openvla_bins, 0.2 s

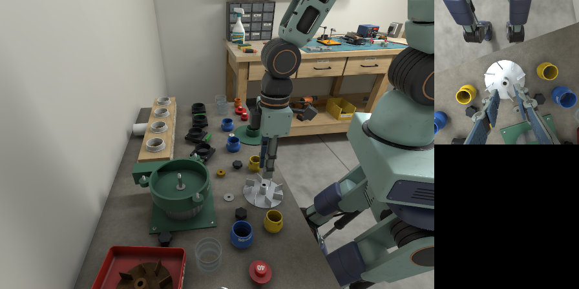R 132 58 609, 2 83 56, 5 56 -83, 32. Base. Camera 505, -2 -82 -57

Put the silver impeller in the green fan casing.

131 142 140 128 128 129 59 128 128 128
